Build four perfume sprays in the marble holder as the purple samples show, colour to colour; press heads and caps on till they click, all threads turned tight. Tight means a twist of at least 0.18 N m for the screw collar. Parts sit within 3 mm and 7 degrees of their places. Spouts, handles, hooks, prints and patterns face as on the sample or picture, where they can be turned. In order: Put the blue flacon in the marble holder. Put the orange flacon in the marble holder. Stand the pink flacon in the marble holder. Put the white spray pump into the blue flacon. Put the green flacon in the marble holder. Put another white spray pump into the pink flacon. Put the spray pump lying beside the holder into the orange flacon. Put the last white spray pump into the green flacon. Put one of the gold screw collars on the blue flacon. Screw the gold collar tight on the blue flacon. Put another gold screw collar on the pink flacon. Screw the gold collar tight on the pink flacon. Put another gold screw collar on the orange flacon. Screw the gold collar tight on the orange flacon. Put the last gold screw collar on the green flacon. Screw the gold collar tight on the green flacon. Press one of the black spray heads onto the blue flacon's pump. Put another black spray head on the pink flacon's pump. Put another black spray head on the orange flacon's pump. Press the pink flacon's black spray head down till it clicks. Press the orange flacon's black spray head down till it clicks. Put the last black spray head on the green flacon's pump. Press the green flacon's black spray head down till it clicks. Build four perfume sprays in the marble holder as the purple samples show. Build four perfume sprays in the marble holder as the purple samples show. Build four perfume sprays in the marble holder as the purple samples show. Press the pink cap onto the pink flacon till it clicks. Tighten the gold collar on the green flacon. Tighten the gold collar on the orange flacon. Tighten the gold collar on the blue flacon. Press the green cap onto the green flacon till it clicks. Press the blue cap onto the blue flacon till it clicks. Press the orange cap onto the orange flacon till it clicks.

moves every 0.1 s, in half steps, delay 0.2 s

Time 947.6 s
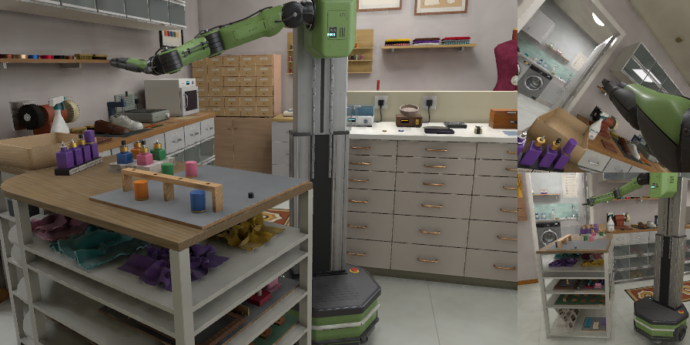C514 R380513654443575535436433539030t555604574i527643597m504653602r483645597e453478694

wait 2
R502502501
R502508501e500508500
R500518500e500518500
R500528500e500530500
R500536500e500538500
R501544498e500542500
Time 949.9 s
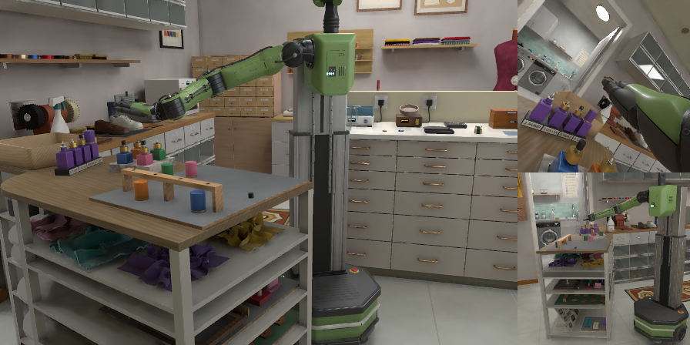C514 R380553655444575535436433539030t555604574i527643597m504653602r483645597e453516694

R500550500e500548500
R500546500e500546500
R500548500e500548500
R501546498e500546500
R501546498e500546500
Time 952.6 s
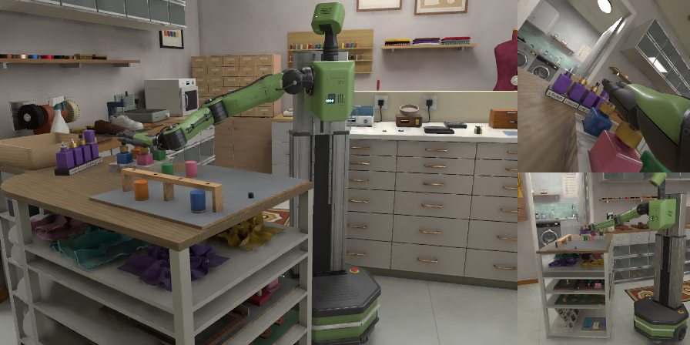C514 R380580654445577533436436542030t555604574i527643597m504653602r483645597e453543694

R500510503
R500510503
hold
hold
R499512504
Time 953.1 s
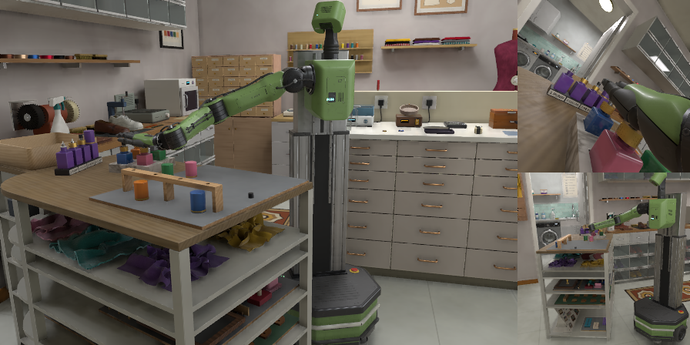C514 R380580653445578531435437542030t555604574i527643597m504653602r483645597e454543693

R499514504502498501500
R499516504
R499518504
hold
hold
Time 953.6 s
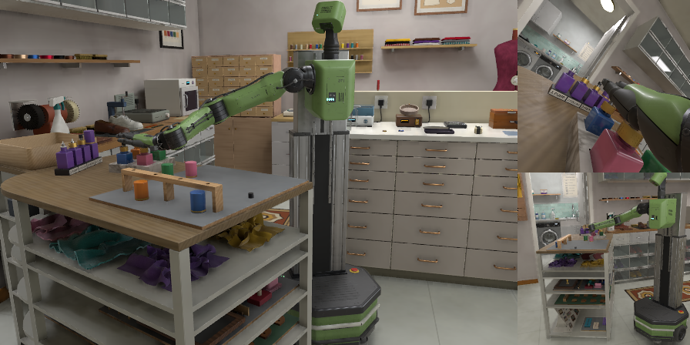C514 R380581653446578531434437542030t555604574i527643597m504653602r483645597e454543693

hold
hold
hold
hold
R500518510
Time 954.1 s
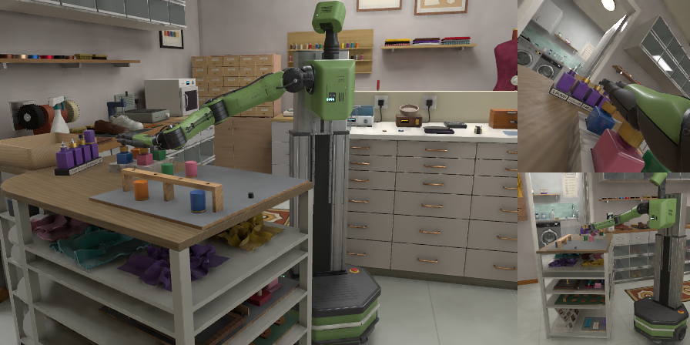C514 R380581653446579530433438542030t555604574i527643597m504653602r483645597e454543693

R502520511
R502522511
R502524511
hold
hold
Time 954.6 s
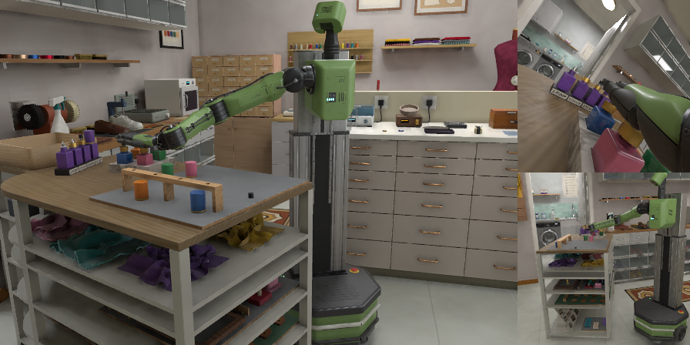C514 R380581653447579530433439542030t555604574i527643597m504653602r483645597e454544693

hold
R500512510
R500506507
R500500507
R501496506
R501492506501502506500
R501488506501504506500
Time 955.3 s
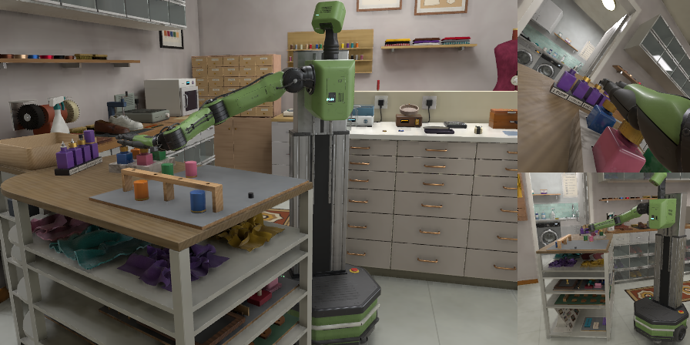C514 R380582653446579531433438542030t555604574i527643597m504653602r483645597e454544693

R501482506
R499478504500504503500
R500484503500504503500
hold
hold
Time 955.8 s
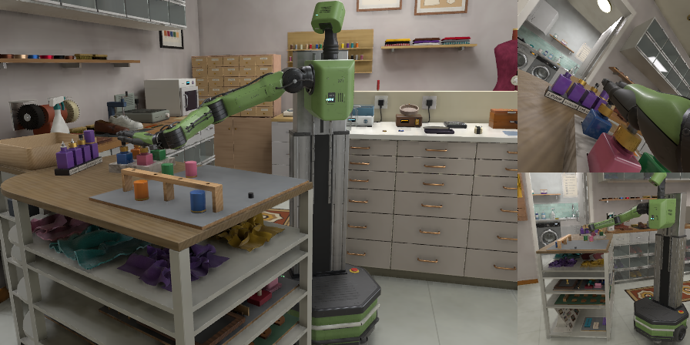C514 R380579654445577533436436543030t555604574i527643597m504653602r483645597e453542693

hold
R500476497499502502500
R499450494500506503500
R500418490502508501500
R504402488501508498500
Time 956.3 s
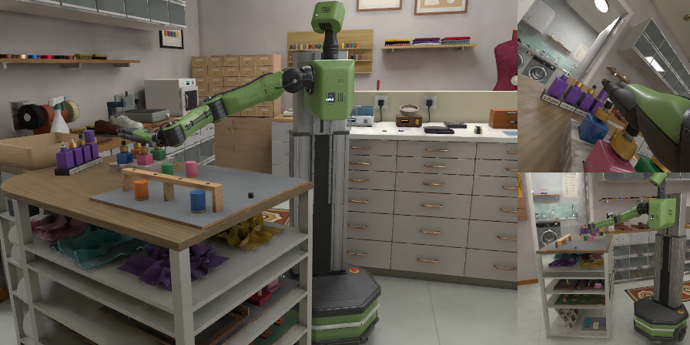C514 R380575654444576533438435544030t555604574i527643597m504653602r483645597e453541693

R512394476501504491500
R520402468500496483500
R529432455500486476500
R534462444501478471500
R540486435501472471500
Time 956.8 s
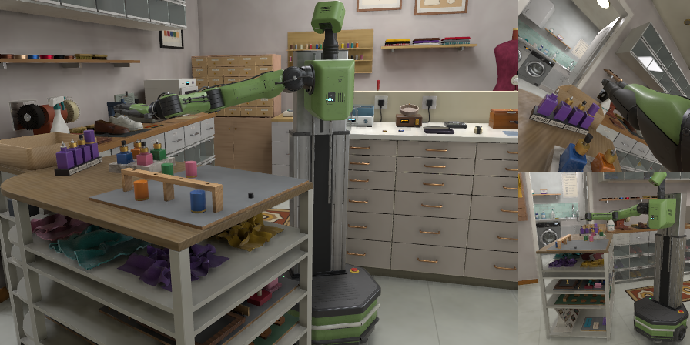C514 R383551648451580535434440545030t555604574i527643597m504653602r483645597e452532689

R541492431499468473500
R546496427497466476500
R552498426496466478500
R557498422495466479500
R561498420497464481500
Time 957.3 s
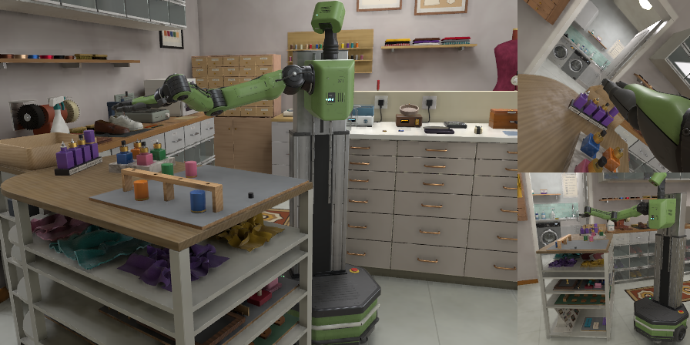C514 R394548631464590524412459525030t555604574i527643597m504653602r483645597e454533683

R566498419495464482500
R572498418495464482500
R577498417495462482500
R580498417496462485500
R583498419496462488500
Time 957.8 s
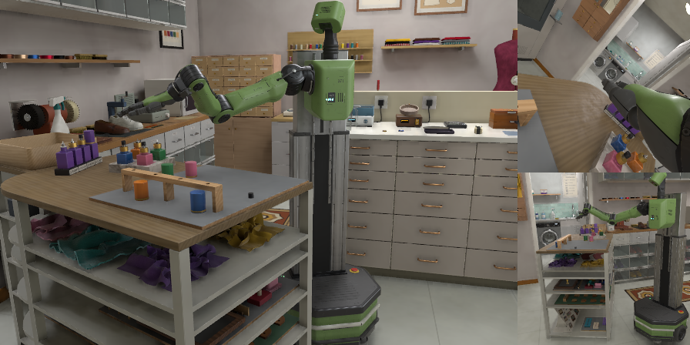C514 R411548610474596511403475497030t555604574i527643597m504653602r483645597e460539673

R587498421496462488500
R590498424498462489500
R593498426498464489500
R595498430500464490500
R599498432499462492500
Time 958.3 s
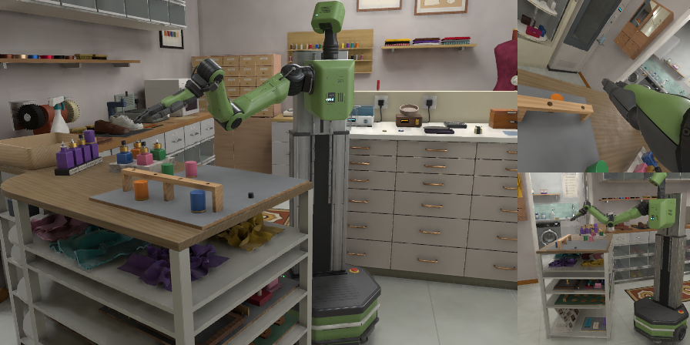C514 R433548590483599502408485465030t555604574i527643597m504653602r483645597e470544660

R601498436500462493500
R604498438500462493500
R605500444502462494500
R607500448502462497500
R609500452502462497500
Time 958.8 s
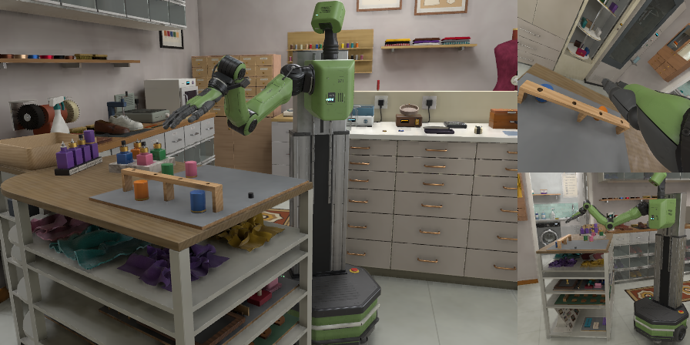C514 R458547573490599498423491437030t555604574i527643597m504653602r483645597e484547649

R613500454502462497500
R615502458503460500500
R614502462503460500500
R615502468504460501500
R614500472503460502500
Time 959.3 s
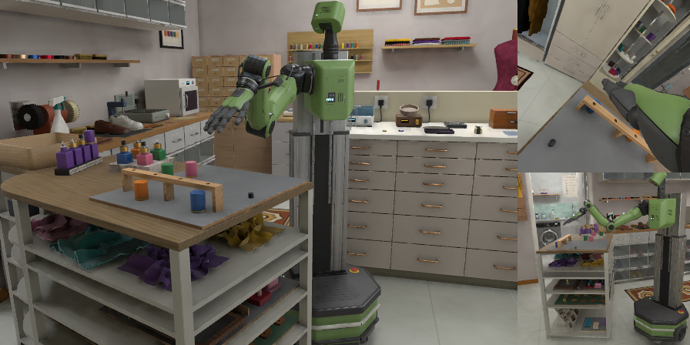C514 R486548562492600498449494414030t555604574i527643597m504653602r483645597e500549640

R614500477503460502500
R611500480502460504500
R604500484502464504500
R593500489502466504500
R581500493500472503500
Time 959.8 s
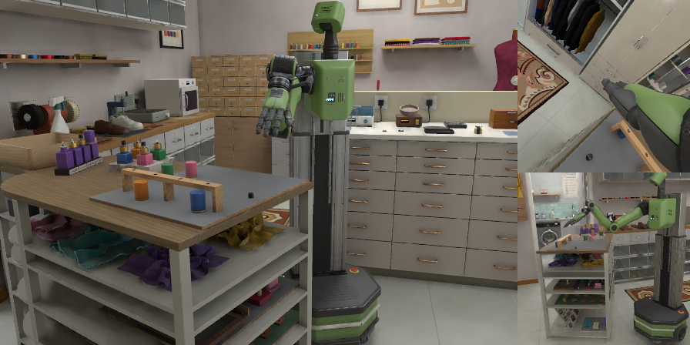C514 R514548556490599498483496402030t555604574i527643597m504653602r483645597e517549635

R567500495500476503500
R540498499
R516498499500494500500
hold
R500500500500500500500
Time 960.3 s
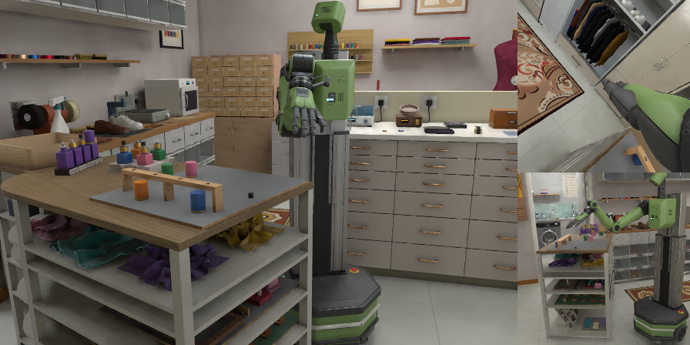C514 R530548555488599496502497400030t555604574i527643597m504653602r483645597e527549634

hold
Rt511492505i498496506m500493507r500499502
Rt523467521i493484516m499454524r501479516
Rt513438538i490471522m500409508r504427519
Rt478416544i491468520m502407468r507403483
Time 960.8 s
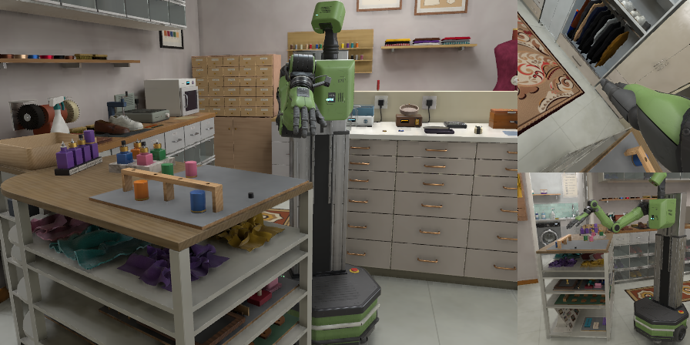C514 R530548554488599496503496400030t562599577i526641600m504647608r483643599e528549634

Rt441417527m503444450r506427454
Rt452446510r504472457
Rt475472498
Rt491490497m500500496r500499493
Rt492497499r500500495
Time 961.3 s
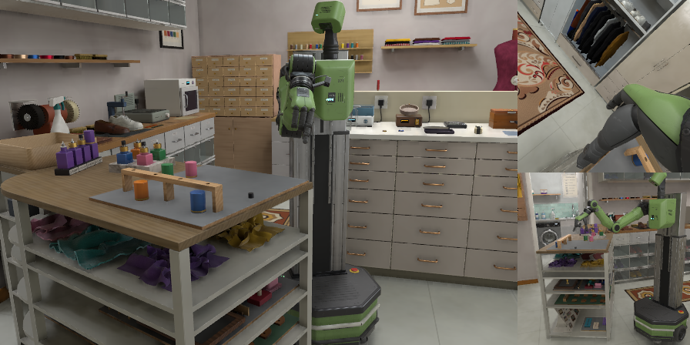C514 R530548554488599496503496400066t524493625i515606624m506544577r490540572e528549634

B500500507
Rr500501498 B500500519
R503500500 B500500534
B500500547
R506500499 B500500558
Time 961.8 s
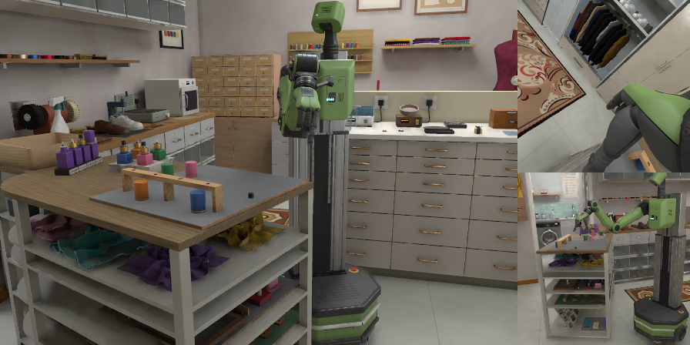C514 R535548553488599496506496400072t515488623i515606624m506544574r490540566e530549633

B500500567
R503500500500500500500 B500500574
B500500579
B500500581
B500500580
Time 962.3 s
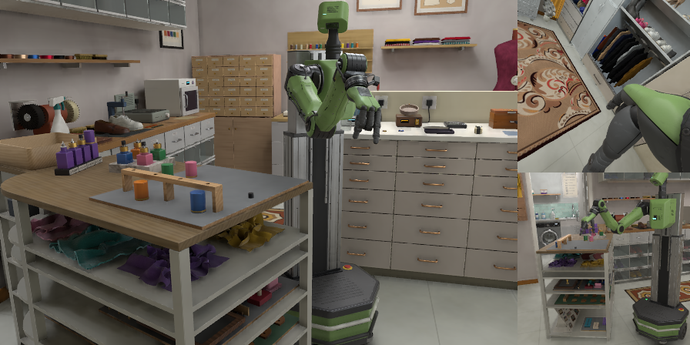C514 R578548550490599493528497404072t515488623i515606624m506544574r490540566e552549626

B500500577
B500500572
B500500563
B500500552
R497500500 B500500540
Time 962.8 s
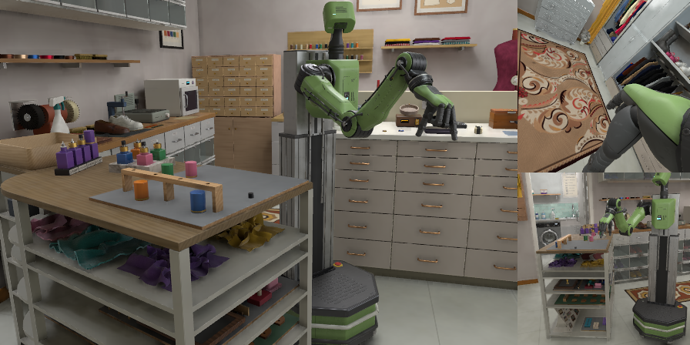C514 R627548558492599491553497415072t515488623i515606624m506544574r490540566e582549625

B500500527
B500500513
R498498499 B496500503
B489500499
B478500499
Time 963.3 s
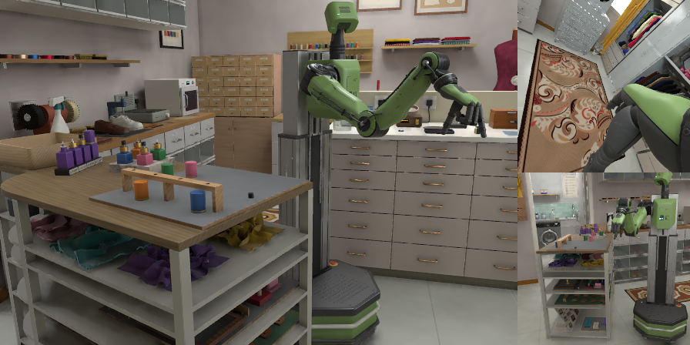C514 R646548565493599490562497421072t515488623i515606624m506544574r490540566e596549628

R497496505 B468500499
B459500500
B451500500
B444500500
B437500499
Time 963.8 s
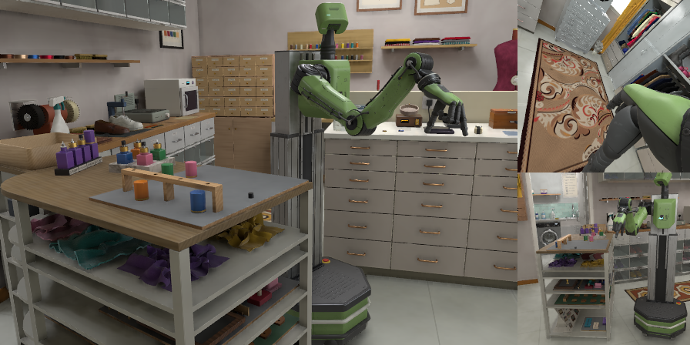C514 R635548575493599490561497421072t515488623i515606624m506544574r490540566e587549636

B432500499
B428500500
B427500500
B426500500
B427500499
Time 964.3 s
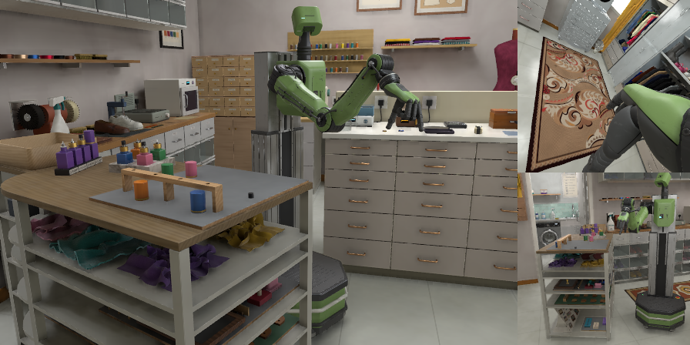C514 R611548599493599490561497421072t515488623i515606624m506544574r490540566e565549659

B429500499
B433500500
B438500500
B444500500
B452500499
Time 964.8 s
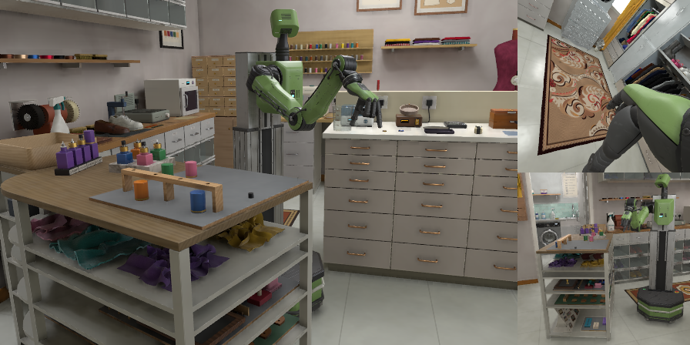C514 R586548624493599490561496421072t515488623i515606624m506544574r490540566e539550685

B460500498
B470500499
B480500500
B490500500
B498500498
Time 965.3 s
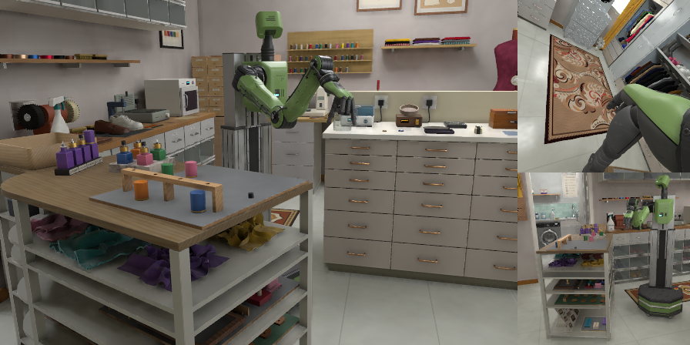C514 R570547640493599490561496421072t515488623i515606624m506544574r490540566e522550702

B501500491
B501500480
R489500502 B500500469
B500500459
R490500500 B500500451
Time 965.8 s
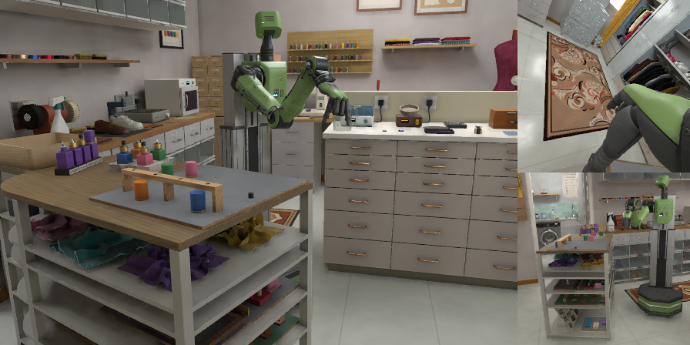C514 R564548638492599490558497419072t515488623i515606624m506544574r490540566e518550703

R491502499500500500500 B500500443
B500500436
R489500502 B500500429
B500500423
B500500419
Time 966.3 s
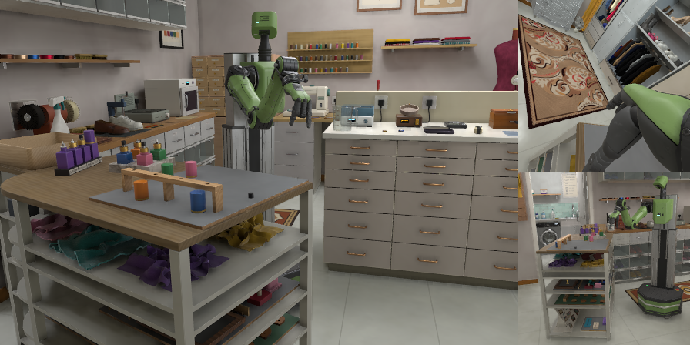C514 R529548628490599492541497409072t515488623i515606624m506544574r490540566e498550701

B500500416
B500500414
B500500413
B500500414
B500500415
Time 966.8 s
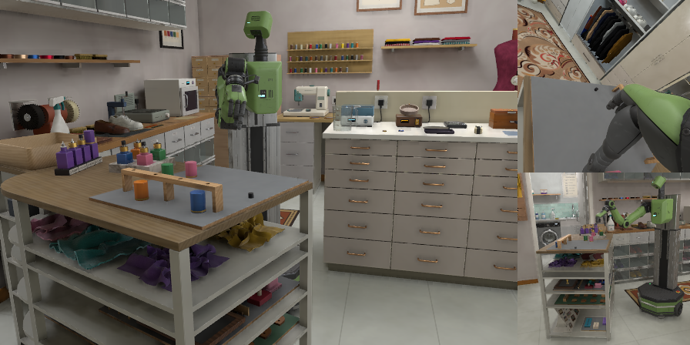C514 R475548626488599495513497401072t515488623i515606624m506544574r490540566e467550705

B500500417
B499499420
B499499424
B500499432
B501499439
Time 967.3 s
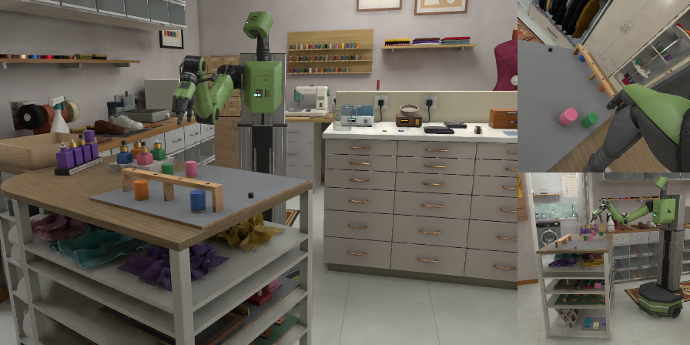C514 R429545642485599498484496401072t515488623i515606624m506544574r490540566e437549718

B501499447
R480494522 B500499457
B499499466
R467510516 B499499475
B500499485
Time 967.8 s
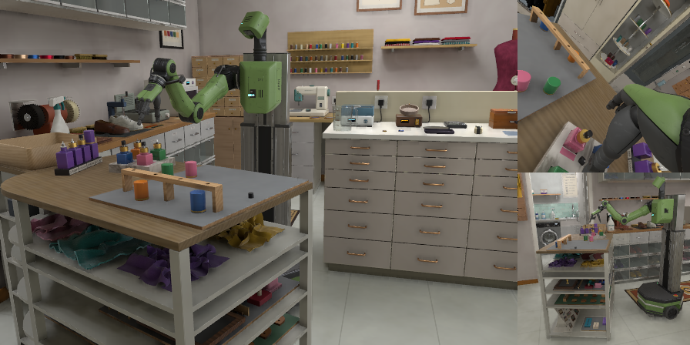C514 R396547656486599501465496406072t515488623i515606624m506544574r490540566e419548731

R472506519
hold
hold
hold
hold
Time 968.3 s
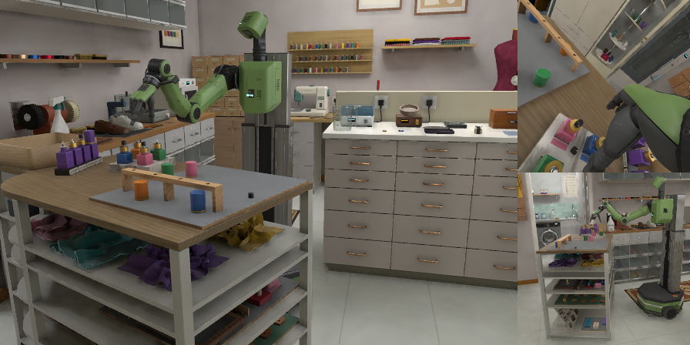C514 R390547660487599502461497408072t515488623i515606624m506544574r490540566e416549736

hold
R469504520
hold
hold
hold
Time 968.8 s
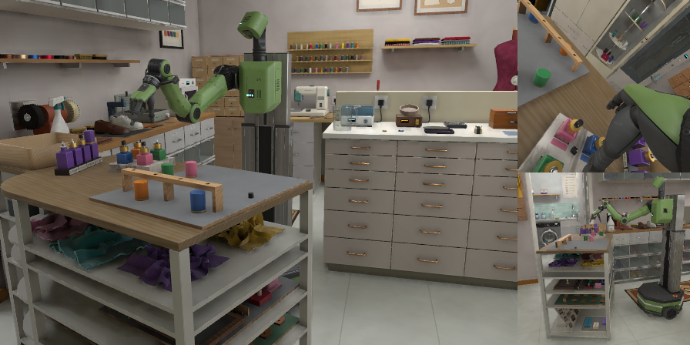C514 R390547660487599502462497408072t515488623i515606624m506544574r490540566e416549735

B500500500
B500500494
B500500481
B500500470
R467506523 B500500471
hold
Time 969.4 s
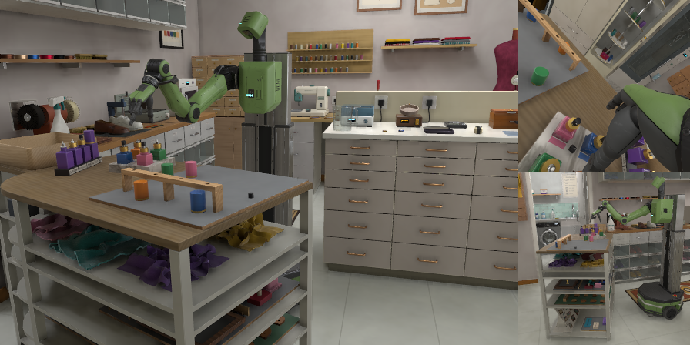C514 R387547662487599502460497408072t515488623i515606624m506544574r490540566e414549737

R473506521
hold
hold
hold
hold
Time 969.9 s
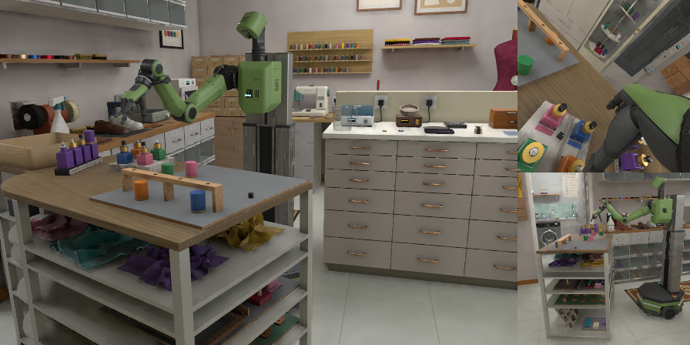C514 R380547667487599503455497411072t515488623i515606624m506544574r490540566e411549741

hold
R473508521t500501500i500499500
R475524514498496499500t500509502i500491502
R481542506498494499500t500513501i500488501
R487562498500492497500t500514501i500491500
